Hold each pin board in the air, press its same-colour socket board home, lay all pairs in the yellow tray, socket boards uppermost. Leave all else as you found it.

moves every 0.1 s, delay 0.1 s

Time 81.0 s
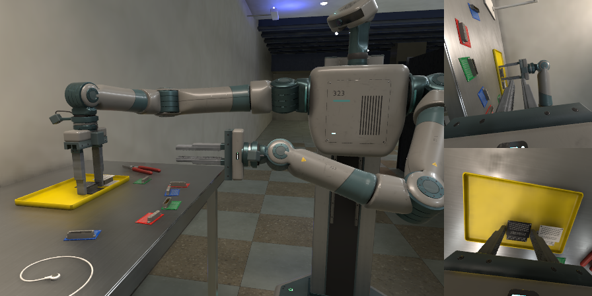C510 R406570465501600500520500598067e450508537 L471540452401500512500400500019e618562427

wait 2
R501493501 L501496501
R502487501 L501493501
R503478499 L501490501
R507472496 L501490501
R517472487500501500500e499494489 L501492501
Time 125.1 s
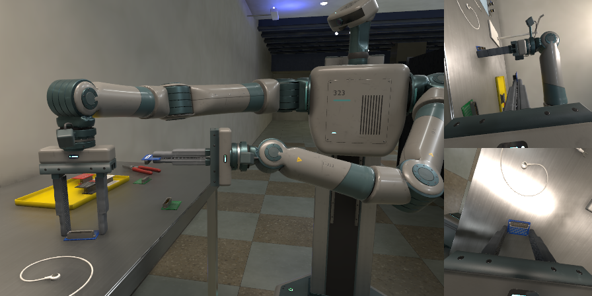C510 R431571397500600500400500491061e467506475 L462537424400500496500400500001e613555426

hold
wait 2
R502497501
R502492502
R502483503500497500500
R503475506500492500500e498486501
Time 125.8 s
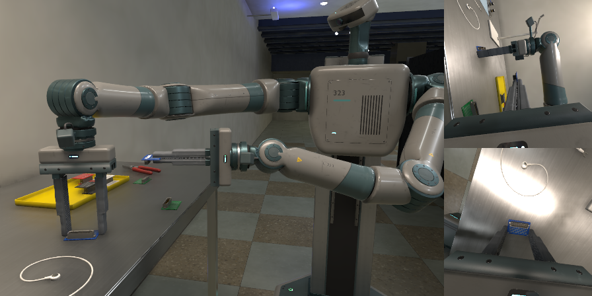C510 R431571397500600500400500490059e467506476 L462537424400500496500400500001e613555426

R506471513500480500500
R508471520500469500500
R510473527500458500500
R512474530500451499500
R513475532501446499500
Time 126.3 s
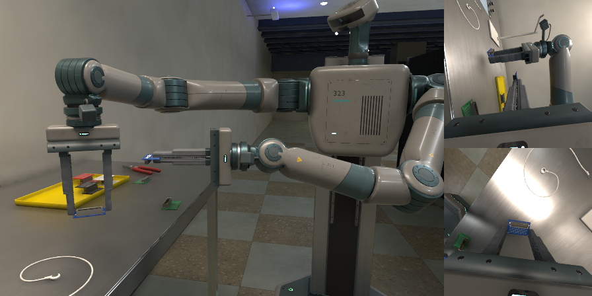C510 R433560403499600500409499458059e462501484 L462537424400500496500400500001e613555426

R514476533501445499500e487491529
R514476533501445499500
R514476532501447499500
R517479528501454499500
R521482523501463499500
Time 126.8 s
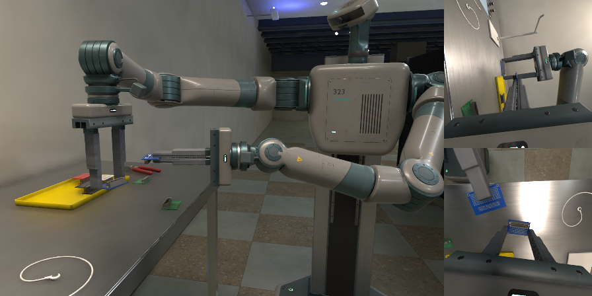C510 R439550417500600500468500405059e455497500 L462537424400500496500400500001e613554426

R527487515501476500500
R530491509500487500500
R529495505
R523497503
R516498501
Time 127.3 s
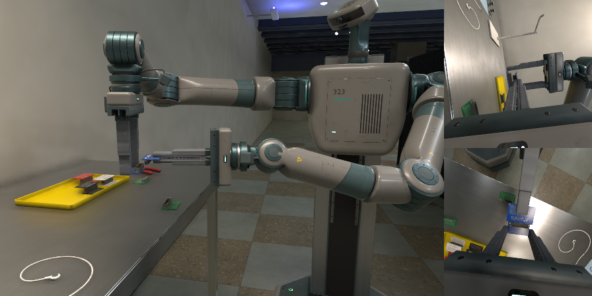C510 R449545423499600500504500400059e454497506 L462537424400500496500400500001e613554426

R510499501
hold
hold
hold
hold
hold
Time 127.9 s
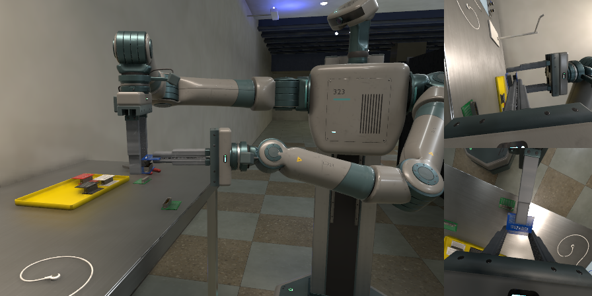C510 R453545424500600500504500400059e453497506 L462537424400500496500400500001e613554426

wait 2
L502500501
L502501500500499500500
L502502500
L502502501
L501503501
L501503501
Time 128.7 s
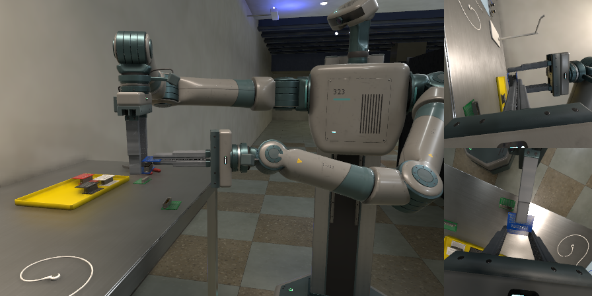C510 R453545424500600500504500400059e454497506 L462538424400500495500400500001e613555427

hold
hold
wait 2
L503500501
L504500501500501500500
hold
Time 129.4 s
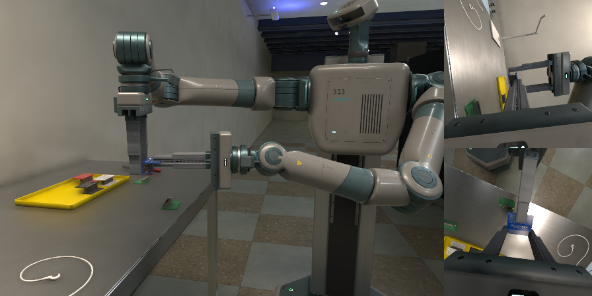C510 R453545424500600500504500400059e453497506 L462539424400500495500400500001e613556427

hold
L503500501500500500500
L502501501
L501501501
hold
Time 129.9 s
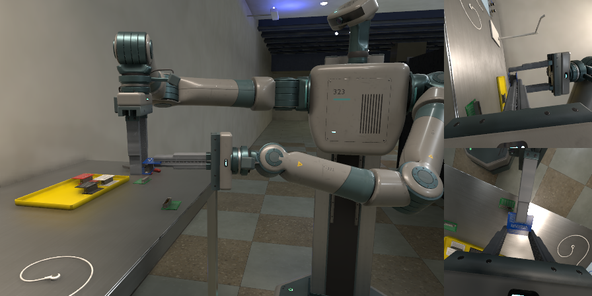C510 R453545424500600500504500400059e453497506 L462539424400499496501400500001e613556427

L500501501
hold
L501499501
L502497501500500499519
hold
L503497501
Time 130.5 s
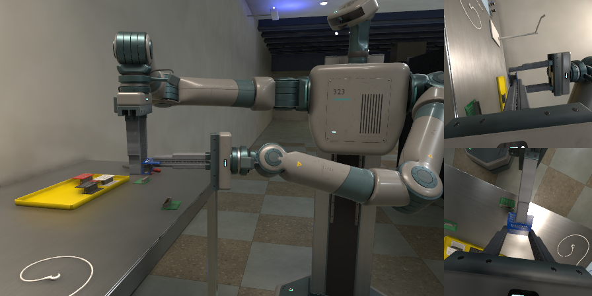C510 R453545424500600500504500400059e453497506 L462539424400499496501400500001e613556427

hold
L502498501
hold
hold
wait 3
L501498501500500500521
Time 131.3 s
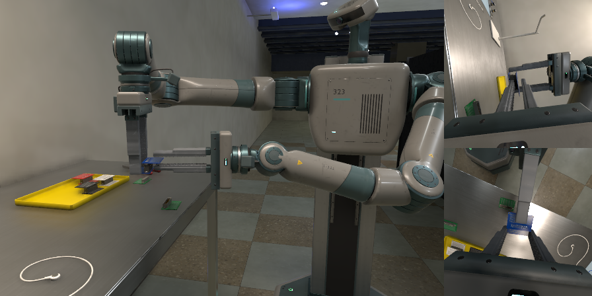C510 R453545424500600500504500400059e454497506 L462539424400500496500400500019e613555427

hold
hold
L502499501
L501501501
L500505501
L497507500
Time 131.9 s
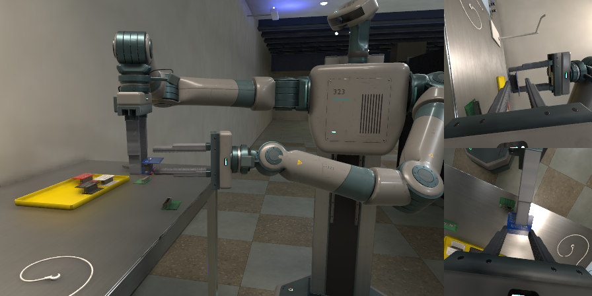C510 R453545424500600500504500400059e454497506 L462539424400500496500400500040e613555427

L492506500
L489503500
L489500501
L492499501500500500493
L496499500
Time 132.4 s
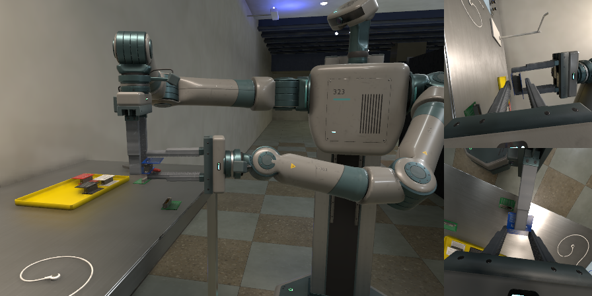C510 R453545424500600500504500400059e454497506 L458542424400500496500400500040e610554428

L498499501500500500467
L500500501
hold
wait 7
R502498500500500500510
R502498500500500500504
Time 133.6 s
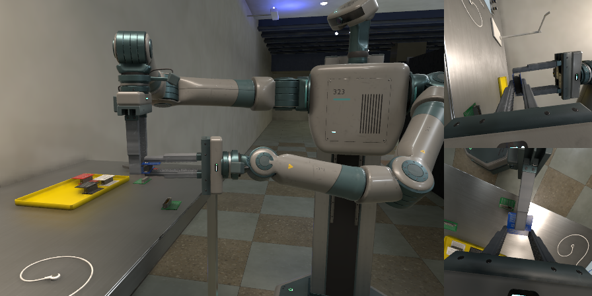C510 R453545424500600500504500400059e453497506 L457542423400500496500400500020e609553429

hold
R501499501
hold
hold
hold
hold
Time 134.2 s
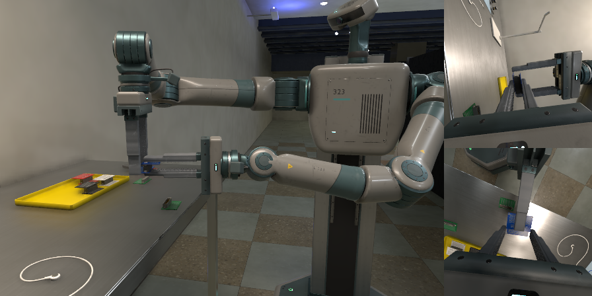C510 R453545423500600500504500400063e454497506 L456542423400500496500400500020e609553429

R501499501
R501501501
R500502501
hold
R501500501
hold
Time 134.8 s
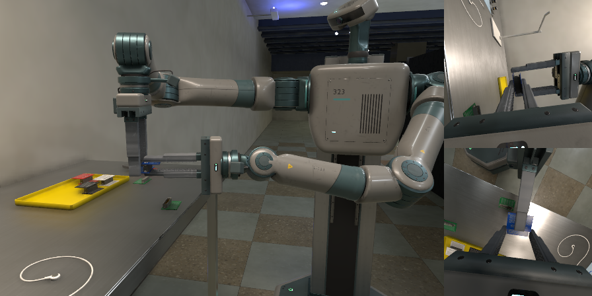C510 R453546424500600500504500400063e453498506 L456542423400500496500400500020e609553429

R502499501500500500484
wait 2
R501498501
L501500501
L501503501
L502506501
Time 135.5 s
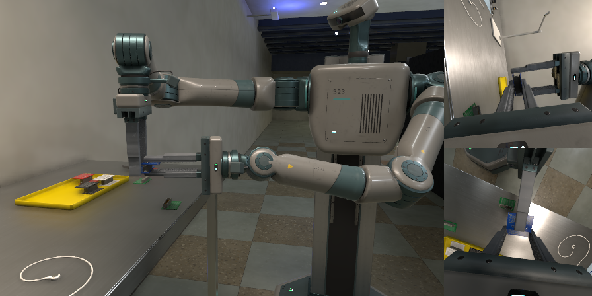C510 R453546424500600500504500400059e453498506 L456542423400500496500400500020e609553429

L502508501
L502508501
hold
L502504501
L502498500
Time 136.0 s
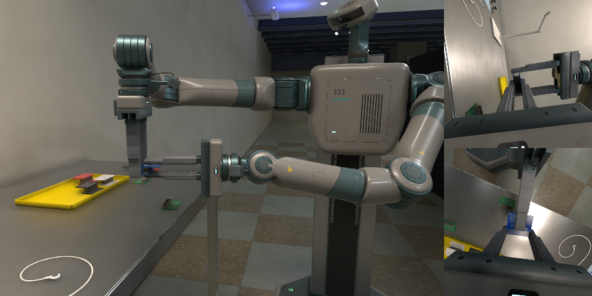C510 R453547424499600500504500400059e453498507 L456544424400499496501400500017e609554430

L502495500500500499500
L502495501
hold
hold
hold
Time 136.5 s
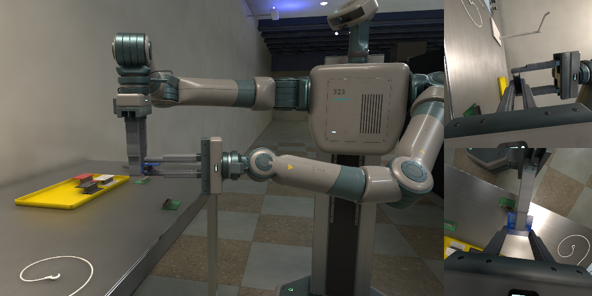C510 R453546424500600500504500400059e453498506 L456542423400500496500400500017e609553429

hold
L502499501500500500511
hold
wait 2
L503498501
L507498501
